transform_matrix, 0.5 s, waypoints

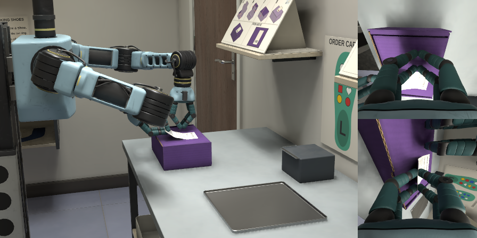R 417 -16 910, 80 -8 -60, 60 -5 80, 0, tips 18 -5 131, 19 7 131, -19 6 131, -19 -6 131. L 489 58 901, -7 0 -100, 100 -1 -7, 0, tips 19 8 130, 19 -6 131, -19 -7 131, -19 7 130. Base. Camera 120 -1535 1326, 22 95 -24, 97 -23 -3
right matrix: 0.093 0.596 0.797 0.417 0.996 -0.053 -0.077 -0.016 -0.003 0.801 -0.599 0.910; gripper: 0.000; thumb: 0.018 -0.005 0.131; index: 0.019 0.007 0.131; middle: -0.019 0.006 0.131; ring: -0.019 -0.006 0.131
left matrix: 0.011 0.998 -0.068 0.489 1.000 -0.011 -0.002 0.058 -0.003 -0.068 -0.998 0.901; gripper: 0.000; thumb: 0.019 0.008 0.130; index: 0.019 -0.006 0.131; middle: -0.019 -0.007 0.131; ring: -0.019 0.007 0.130
base: 0.000 0.000 0.000

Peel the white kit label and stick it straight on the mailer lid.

right matrix: 0.093 0.582 0.808 0.423 0.996 -0.055 -0.075 -0.016 0.000 0.812 -0.584 0.922; thumb: 0.018 0.002 0.127; index: 0.019 -0.005 0.125; middle: -0.019 -0.007 0.125; ring: -0.019 0.006 0.125
left matrix: 0.011 0.997 -0.071 0.481 1.000 -0.011 -0.001 0.061 -0.002 -0.071 -0.997 0.887; thumb: 0.019 0.000 0.127; index: 0.019 0.007 0.124; middle: -0.019 0.006 0.124; ring: -0.019 -0.005 0.124
